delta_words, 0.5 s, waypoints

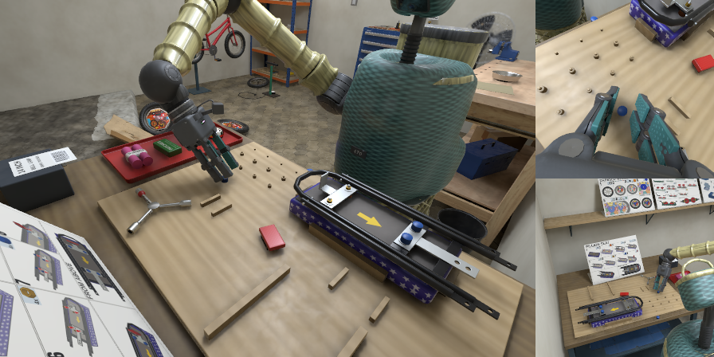R -90 363 572, 55 82 -13, -24 0 -97, 30. Camera 415, 3 56 83, 100 -5 0

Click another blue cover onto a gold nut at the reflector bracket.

R right 1 down 7 tipaway 8 tipleft 33
